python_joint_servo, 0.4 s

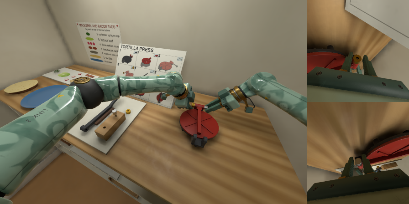R joints 91 39 -74 66 139 -88 -34, 641 -180 39, 4 65 -76, -99 13 6, 25. L joints 101 8 -94 71 95 -53 -24, 651 -96 43, 38 -53 -76, 85 -12 51, 31. Torso joints 222. Base. Head 11 40. Camera 203 16 405, 76 15 -64, 19 -98 0
right.servo_j([1.580, 0.672, -1.292, 1.153, 2.434, -1.535, -0.589])
right.gripper.move(0.025)
left.servo_j([1.768, 0.141, -1.638, 1.245, 1.657, -0.929, -0.425])
left.gripper.move(0.031)
torso.move(0.222)
base.move(0.000, 0.000, 0.000)
head.move(0.192, 0.690)

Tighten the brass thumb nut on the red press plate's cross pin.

right.servo_j([1.409, 0.894, -1.205, 1.655, 1.785, -0.955, -0.733])
left.servo_j([1.756, -0.050, -1.516, 0.774, 2.159, -1.336, -0.619])
head.move(0.190, 0.691)
